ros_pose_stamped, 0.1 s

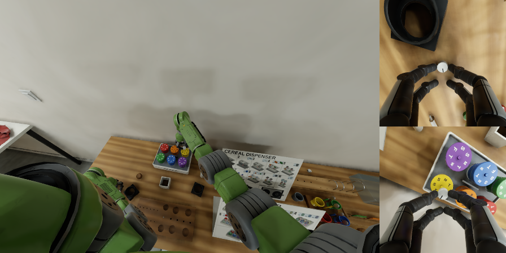R 550 127 142, 0 0 -100, -47 88 0, 17, tips 18 -16 147, 18 17 147, -18 8 143, -18 -6 143. L 230 502 15, 0 0 -100, -96 29 0, 20, tips 18 17 147, 18 -19 147, -18 -16 146, -18 16 146. Base. Camera 108 14 884, 63 10 -77, 16 -99 0
right_pose: {position: {x: 0.5503, y: 0.1271, z: 0.1416}, orientation: {x: 0.241, y: -0.971, z: -0.001, w: 0.001}}
right_gripper: {position: 0.0170}
right_thumb: {thumb_x: 0.0182, thumb_y: -0.0156, thumb_z: 0.1468}
right_index: {index_x: 0.0184, index_y: 0.0174, index_z: 0.1466}
right_middle: {middle_x: -0.0184, middle_y: 0.0082, middle_z: 0.1434}
right_ring: {ring_x: -0.0184, ring_y: -0.0063, ring_z: 0.1433}
left_pose: {position: {x: 0.2299, y: 0.5018, z: 0.0148}, orientation: {x: 0.598, y: -0.802, z: -0.001, w: 0.001}}
left_gripper: {position: 0.0200}
left_thumb: {thumb_x: 0.0184, thumb_y: 0.0169, thumb_z: 0.1469}
left_index: {index_x: 0.0184, index_y: -0.0191, index_z: 0.1465}
left_middle: {middle_x: -0.0184, middle_y: -0.0161, middle_z: 0.1463}
left_ring: {ring_x: -0.0184, ring_y: 0.0157, ring_z: 0.1464}
base: {forward: 0.0000, left: 0.0000, turn_left: 0.000}

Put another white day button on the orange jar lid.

right_pose: {position: {x: 0.5498, y: 0.1271, z: 0.1417}, orientation: {x: 0.241, y: -0.971, z: -0.001, w: 0.002}}
right_gripper: {position: 0.0020}
right_thumb: {thumb_x: 0.0182, thumb_y: -0.0085, thumb_z: 0.1444}
right_index: {index_x: 0.0184, index_y: 0.0074, index_z: 0.1432}
right_middle: {middle_x: -0.0184, middle_y: 0.0070, middle_z: 0.1429}
right_ring: {ring_x: -0.0184, ring_y: -0.0058, ring_z: 0.1433}
left_pose: {position: {x: 0.2299, y: 0.5025, z: 0.0139}, orientation: {x: 0.598, y: -0.802, z: 0.000, w: 0.000}}
left_gripper: {position: 0.0028}
left_thumb: {thumb_x: 0.0184, thumb_y: 0.0079, thumb_z: 0.1438}
left_index: {index_x: 0.0184, index_y: -0.0081, index_z: 0.1435}
left_middle: {middle_x: -0.0184, middle_y: -0.0080, middle_z: 0.1433}
left_ring: {ring_x: -0.0184, ring_y: 0.0076, ring_z: 0.1434}
base: {forward: 0.0000, left: -0.0001, turn_left: 0.000}
